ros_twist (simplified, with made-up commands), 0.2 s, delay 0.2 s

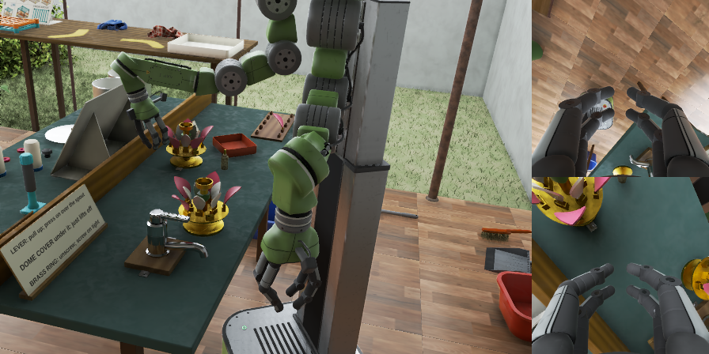R 423 -276 148, -31 5 -95, -41 90 18, 17, tips 19 -16 146, 18 17 147, -18 16 147, -18 -17 147. L 321 615 208, 0 0 -100, 100 -3 0, 17, tips 18 16 146, 18 -16 146, -18 -16 147, -18 16 146. Base. Camera 620 1291 796, -31 -85 -43, -95 32 6

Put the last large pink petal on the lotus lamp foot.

right_twist: {linear: {x: -0.051, y: -0.152, z: 0.008}, angular: {x: -0.13, y: 0.12, z: -0.69}}
right_gripper: {position: 0.017}
right_thumb: {thumb_x: 0.000, thumb_y: 0.000, thumb_z: 0.000}
right_index: {index_x: 0.000, index_y: 0.000, index_z: 0.000}
right_middle: {middle_x: 0.000, middle_y: 0.000, middle_z: 0.000}
right_ring: {ring_x: 0.000, ring_y: 0.000, ring_z: 0.000}
left_twist: {linear: {x: 0.000, y: -0.002, z: 0.001}, angular: {x: 0.00, y: 0.00, z: 0.00}}
left_gripper: {position: 0.016}
left_thumb: {thumb_x: 0.000, thumb_y: 0.000, thumb_z: 0.000}
left_index: {index_x: 0.000, index_y: 0.000, index_z: 0.000}
left_middle: {middle_x: 0.000, middle_y: 0.000, middle_z: 0.000}
left_ring: {ring_x: 0.000, ring_y: 0.000, ring_z: 0.000}
cmd_vel: {linear: {x: 0.000, y: 0.000}, angular: {z: 0.00}}
